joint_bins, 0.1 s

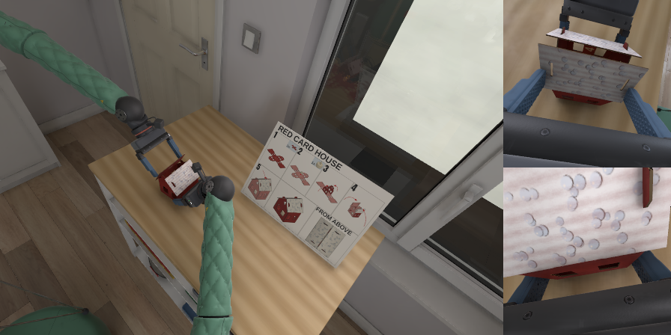R joints 52 29 -55 98 -87 79 -52, 741 37 19, -21 67 -71, 95 31 0, 91. L joints 109 53 -120 118 -73 30 -20, 717 117 111, 20 -65 -73, -96 -29 0, 101. Torso joints 599. Camera 486 -502 864, 47 45 -76, 78 -61 12

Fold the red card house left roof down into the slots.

128 128 128 128 128 128 128 202 128 128 128 128 128 128 128 233 128
